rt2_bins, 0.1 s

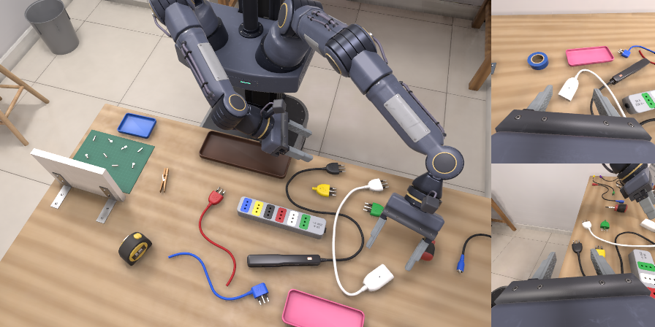R 455 349 94, -24 80 -55, 95 32 5, 67. L 651 600 77, 75 -16 -64, -21 -98 0, 78. Camera 990 441 891, -46 -23 -86, -38 93 -5

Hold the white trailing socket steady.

0 129 138 123 126 129 130 107 131 129 127 128 130 127 80
